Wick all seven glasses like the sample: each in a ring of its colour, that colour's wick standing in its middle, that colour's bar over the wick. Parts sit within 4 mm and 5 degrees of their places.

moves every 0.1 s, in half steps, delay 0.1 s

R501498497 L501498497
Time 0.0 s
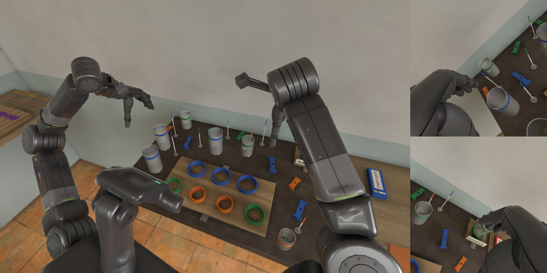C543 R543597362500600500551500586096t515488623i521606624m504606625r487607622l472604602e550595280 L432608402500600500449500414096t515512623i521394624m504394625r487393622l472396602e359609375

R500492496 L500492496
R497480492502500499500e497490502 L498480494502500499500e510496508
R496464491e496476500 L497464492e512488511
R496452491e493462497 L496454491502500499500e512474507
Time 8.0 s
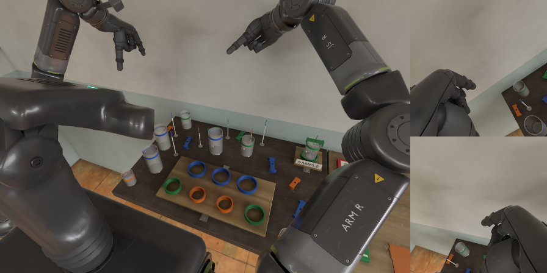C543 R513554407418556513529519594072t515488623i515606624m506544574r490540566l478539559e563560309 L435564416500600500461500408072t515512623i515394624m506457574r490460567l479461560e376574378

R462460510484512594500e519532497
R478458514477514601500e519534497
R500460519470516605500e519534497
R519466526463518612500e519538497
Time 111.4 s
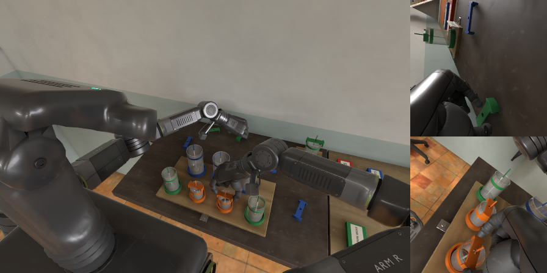C543 R505645342496600492408500539032t515514624i515577625m507545564r490542557l478541552e584586286 L528661428533581549417500556015t514474624i515432625m507456574r490460566l478461560e429618379

Rt500499500i500501500 Lt500495500i500504500
Rt500498500i500502500 L497498499t500496500i500504500
Ri500502500 Lt500496500i500504500
Rt500497500i500503500 Lt500496500i500504500
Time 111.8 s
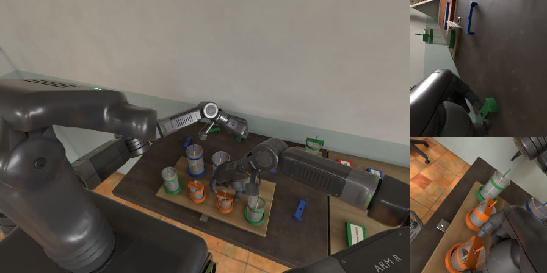C543 R505645342496600492408500539035t514512624i515579625m507545564r490542557l478541552e584586286 L528661428533581549417500556006t515468624i515438625m507456574r490460566l478461560e428618379

Rt501492500i500509500m500499504r500498502l500499502 Lt501500500i500501500
R497494499t501488500i500514500m500499507r500499504l500499504 Lt501496499i501504499m500500499r500500499l501500499
R497478499500504500500m500499507l500499503 Lt501493498i501507498m500500497r500500497l501500497
R500458500500508500500t500495500m499500505r500500502
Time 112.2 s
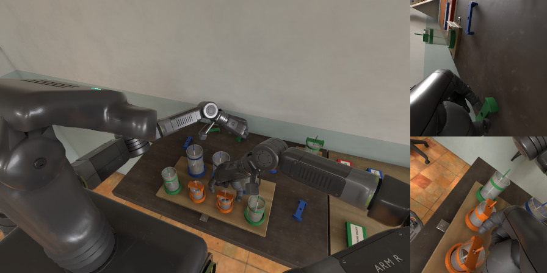C543 R505644343496600492408500539050t515502624i515591625m507544570r490541560l478540555e584586286 L528661428533581549417500556005t515467624i516439625m507456574r490460565l479461559e428618379

R510438508500520500500m499500503r500500502l501500502 Lt500493498i501507498m500500497r500500497l500500497
R522428519500532500500 L496496498m500500497r500500497
R538436533500538500500m500500501r500500502e502470473 L496484498500506500500m500500497r500500497l500500498
R549452542499538498500r500500502l500500502e500476481 L494474494500514500500t501493498m500500497r500500497l500499498
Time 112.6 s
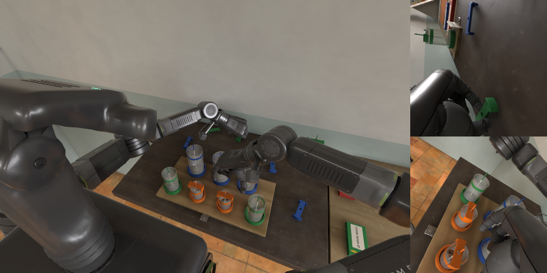C543 R508632345495600493416499554054t515499624i515594625m506543573r490541563l479540557e585581282 L528661427533581549417500556004t515466624i516440625m507456570r490460561l479460555e428618379

R559472550499538498500r500500502e502488484 L489470483500522500500
R561486554500538500500r500500502e501494490 L483478470500528500500m500500497r500499498l500499498
R565496556502538499500 L480488461500530500500
R564500554502536499500r500499501 L480502461500528500500
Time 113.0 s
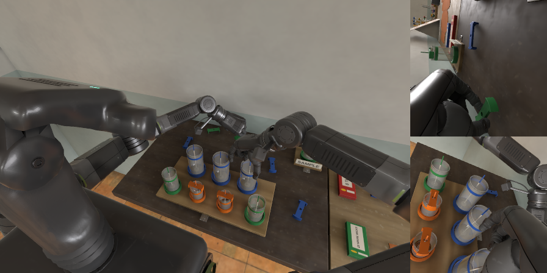C543 R521627356493600494434500575054t515499624i515594625m506543574r490541565l478540559e585578279 L526656423541581543428500569004t515466624i516439625m507456566r490460558l478459553e427617380

R564504554502536499500 L483514470500526500500m500500499r500498499
R564510554499538498500 L489520483499522498500
R564516554499538498500e496494512 L495518492
R561520554502538499500 L498514497498504501500
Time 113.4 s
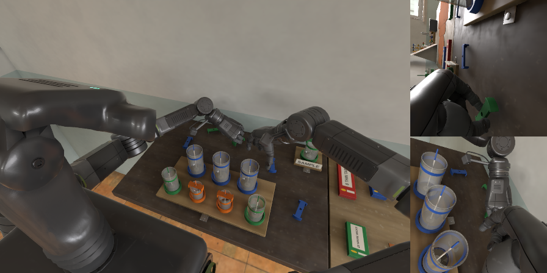C543 R535629368492600495456501590054t515499624i515594625m506544574r490540566l478540559e585579279 L524659418548581535441500581004t515466624i516439625m507456565r490458557l478459552e425619380

R557526551502538499500 L497508499
R555534548502538499500 L497502499
R553544545501538497500
R545556540499538498500
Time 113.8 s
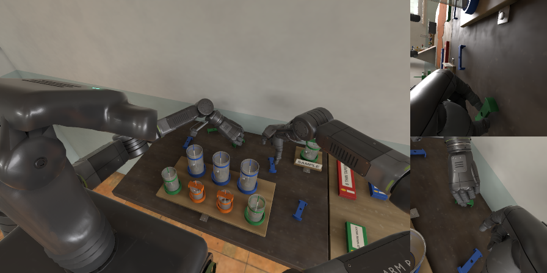C543 R547636379491600498482500598054t515499624i515594625m506544574r490540566l478540559e584579282 L524661418547581534441500581004t515466624i516439625m507456565r490458557l478459552e426620379

R534564530500536500500e494510528
R523570521502536499500e491510527
R511560510502530499500
R502546503502522499500
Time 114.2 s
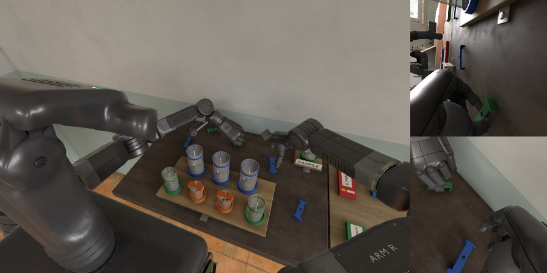C543 R554649385491600500508501600054t515499624i515594625m506544574r490540566l478540559e583581288 L524661418547581534441500581004t515466624i516439625m507456565r490458557l478459552e426620379

R500524500
hold
hold
hold
L499500498t500497499i500504499
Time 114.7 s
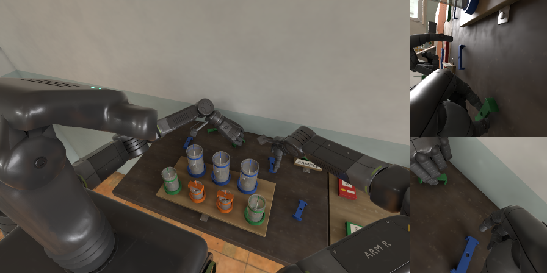C543 R555654385491600501515500599054t515499624i515594625m506544574r490540566l478540559e583583290 L524661418547581534441500581004t515466624i516439625m507456565r490458557l478459552e426620379

Lt500501500i500501500
Li500499500
Lt500501500i500498500
Lt501502500i500497500
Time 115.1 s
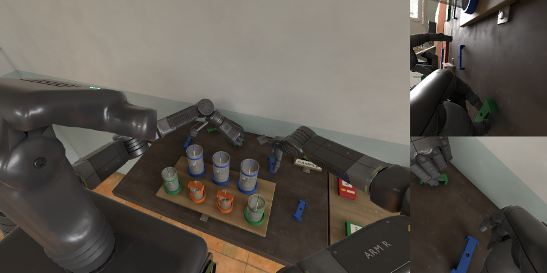C543 R555654385491600501515500599054t515499624i515594625m506544574r490540566l478540559e583583290 L524661418547581534441500581006t514468624i515439626m507456565r490458557l478459552e427620379

L496498498t501503500i500497500
Lt500508500i499492500m500501503r500501502l500501502
L497496499t500513500i500488500m500502504r500501504l501502503
L497484499500498500500t500516500i500484500m500502504l501501505
L499472498498494501500t500518500i500483500m499500506
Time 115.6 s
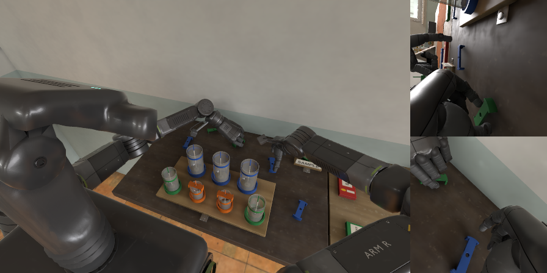C543 R555654385491600501515500599054t515499624i515594625m506544574r490540566l478540559e583583290 L524662418547581534441500581018t515476624i515429626m507457568r490459559l478460554e426620379

L499472498496482505500t500515500i500486500m499499505r500500502l500500503
L501482497492472510500
L501486497489466512500r500500502l500500502
L502486499488464510500r499500502e499476506
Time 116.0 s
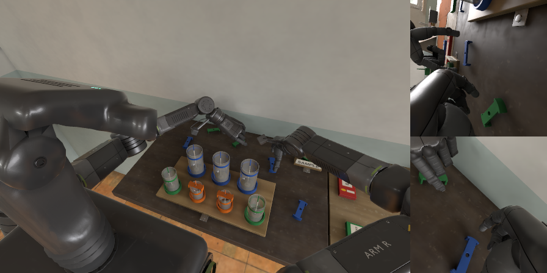C543 R555654385491600501515500599054t515499624i515594625m506544574r490540566l478540559e583583290 L524657418540584537432500574046t515495624i515411626m506457573r490459563l479461558e425618380

L500488500488464510500
L500488500487464509500r500500502
L502488499485464507500
L502488499485464507500m500500501r500501501
